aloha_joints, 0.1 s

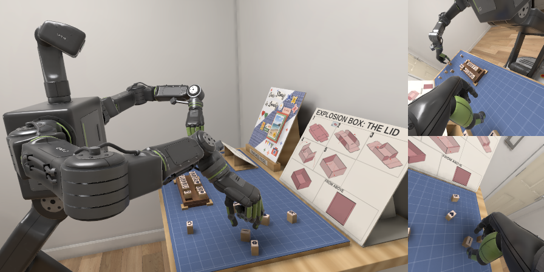R joints 91 53 -97 113 -128 81 -92, 511 -248 64, -1 0 -100, 92 -40 -1, 21, tips 15 21 124, 15 72 125, 7 43 74, -10 40 66, -22 39 59. L joints 108 70 -108 95 133 -81 -79, 408 307 126, 0 0 -100, 18 98 0, 22, tips 15 -21 124, 15 -73 126, 7 -44 74, -10 -41 66, -21 -39 59. Torso joints 372. Base. Camera 386 -859 456, 6 96 -26, 99 -8 -7
[1.888, 1.214, -1.879, 1.653, 2.316, -1.409, -1.387, 0.23, 0.015, -0.021, 0.124, 0.015, -0.073, 0.126, 0.007, -0.044, 0.074, -0.010, -0.041, 0.066, -0.021, -0.039, 0.059, 1.595, 0.932, -1.698, 1.976, -2.242, 1.419, -1.599, 0.22, 0.015, 0.021, 0.124, 0.015, 0.072, 0.125, 0.007, 0.043, 0.074, -0.010, 0.040, 0.066, -0.022, 0.039, 0.059, 0.372, 0.000, 0.000, 0.000]

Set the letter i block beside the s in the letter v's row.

[1.889, 1.214, -1.879, 1.654, 2.316, -1.409, -1.386, 0.23, 0.015, -0.021, 0.125, 0.015, -0.073, 0.125, 0.007, -0.044, 0.074, -0.010, -0.041, 0.065, -0.021, -0.040, 0.059, 1.596, 0.932, -1.699, 1.983, -2.250, 1.421, -1.595, 0.23, 0.015, 0.021, 0.124, 0.015, 0.072, 0.125, 0.007, 0.043, 0.075, -0.010, 0.040, 0.065, -0.022, 0.039, 0.059, 0.372, 0.000, 0.000, 0.000]
